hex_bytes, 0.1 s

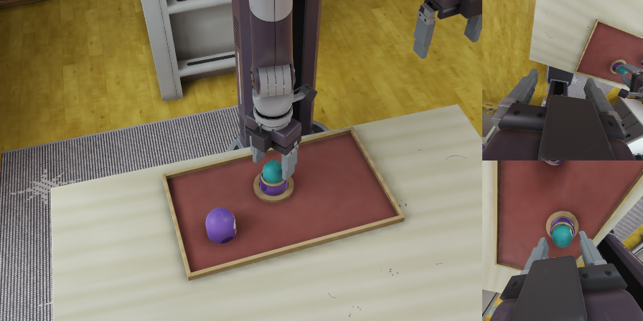R 18 873 739, -1 100 -1, -77 0 63, 62. L 325 650 817, 0 100 0, -93 0 -37, 94. Base. Camera 954, -4 76 65, 100 5 0

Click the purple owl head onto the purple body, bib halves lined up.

85280B7AC800800800392800800800800800800000800800800
